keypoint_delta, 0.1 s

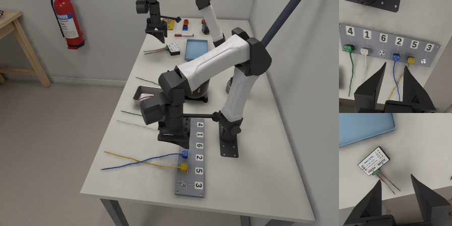R -32 581 1170, 5 100 -3, -18 -2 -98, 75. L 58 595 442, 4 100 2, -12 2 -99, 46. Camera 700, -1 72 70, 100 1 0

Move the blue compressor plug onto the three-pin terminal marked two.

done
